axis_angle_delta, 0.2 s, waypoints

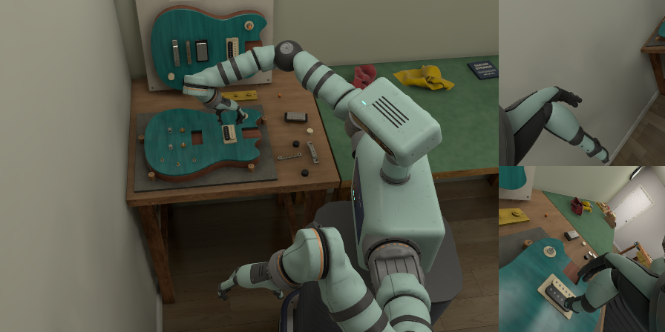R 457 -409 105, -1 -1 -100, -98 -20 1, 41, tips 12 12 105, 17 66 105, 3 66 105. L 347 343 415, 0 0 -100, -100 0 0, 81, tips 13 10 103, 18 -89 104, 3 -90 105. Base. Camera 345 726 1223, 2 -65 -76, -100 -6 2

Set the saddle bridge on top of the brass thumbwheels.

right position: 0.0 0.1 1.6; rotation: -0.22 0.95 0.22 0.1; gripper: 4.1; thumb: 0.0 0.0 0.0; index: 0.1 0.0 0.0; middle: 0.0 0.1 0.0
left position: 0.0 0.0 0.0; rotation: 0.98 0.21 -0.01 0.1
base: 0.0 0.0 0.0
